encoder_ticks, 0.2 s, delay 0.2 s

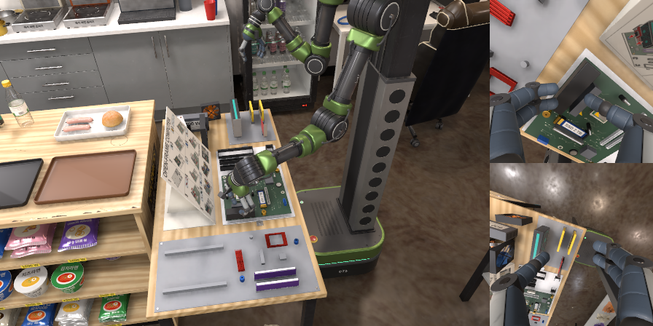R joints 27 -2 142 32 -109 148, 392 -316 294, 0 0 -100, -91 -41 0, 65, tips 0 -42 145, 12 40 146, -12 40 146. L joints 30 15 78 38 -89 94, 539 410 60, 1 4 -100, 55 -84 -3, 34, tips 0 26 130, 12 -25 131, -12 -25 131. Torso joints 717. Base. Camera 577 1327 1068, -6 -75 -65, -99 11 -4
2354,2027,3663,2411,808,3734,65,0,-42,145,12,40,146,-12,40,146,2389,2223,2934,2484,1034,3113,34,0,26,130,12,-25,131,-12,-25,131,717,0,0,2048

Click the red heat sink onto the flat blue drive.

2354,2026,3664,2411,808,3734,65,0,-42,145,12,41,147,-12,41,147,2483,2291,2833,2455,1221,3309,34,0,26,130,12,-25,131,-12,-25,131,717,0,0,2048
